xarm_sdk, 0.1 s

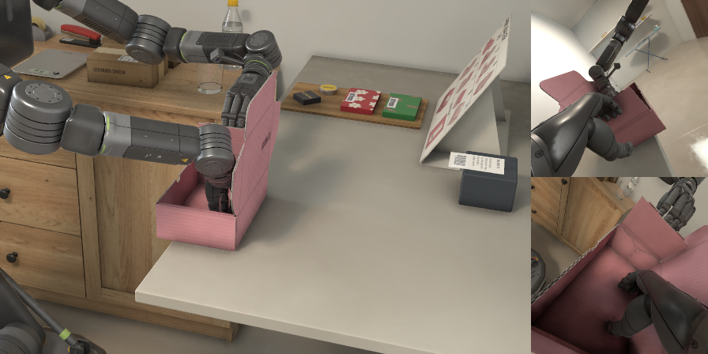R 544 -16 857, 1 0 -100, -4 100 -1, 69, tips 15 8 125, 21 93 126, 4 92 125, -12 95 122, -27 95 107. L 505 170 952, 1 -44 -90, -2 90 -44, 56, tips 15 -11 124, 21 -82 125, 5 -82 125, -12 -83 122, -27 -85 109. Base. Camera 997 -1363 1680, -23 86 -46, 96 28 4
right.set_servo_cartesian([543.9, -15.9, 857.1, -179.7, 0.4, -177.6])
right.set_gripper_position(614)
right.move_thumb(15.0, 8.2, 124.9)
right.move_index(20.8, 93.1, 125.7)
right.move_middle(4.3, 92.1, 124.7)
right.move_ring(-12.3, 94.8, 121.8)
right.move_little(-27.3, 95.4, 106.8)
left.set_servo_cartesian([504.8, 170.0, 952.1, -153.9, -0.1, -178.8])
left.set_gripper_position(493)
left.move_thumb(15.4, -11.4, 124.2)
left.move_index(20.7, -82.0, 125.0)
left.move_middle(4.6, -82.1, 125.1)
left.move_ring(-12.1, -82.9, 121.6)
left.move_little(-27.2, -84.8, 109.3)
base.move(0.0, 0.0, 0.0)

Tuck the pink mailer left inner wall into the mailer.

right.set_servo_cartesian([541.6, -21.5, 841.8, -179.6, 0.0, -177.6])
right.set_gripper_position(688)
right.move_thumb(14.8, 0.8, 124.7)
right.move_index(20.8, 92.8, 125.6)
right.move_middle(4.1, 93.9, 125.8)
right.move_ring(-12.3, 94.6, 121.8)
right.move_little(-27.2, 95.4, 106.9)
left.set_servo_cartesian([508.1, 144.9, 948.5, -153.3, -0.3, -178.8])
left.set_gripper_position(497)
left.move_thumb(15.5, -11.2, 124.2)
left.move_index(20.6, -82.2, 125.0)
left.move_middle(3.6, -83.1, 125.0)
left.move_ring(-12.1, -82.7, 121.6)
left.move_little(-27.3, -84.8, 109.3)
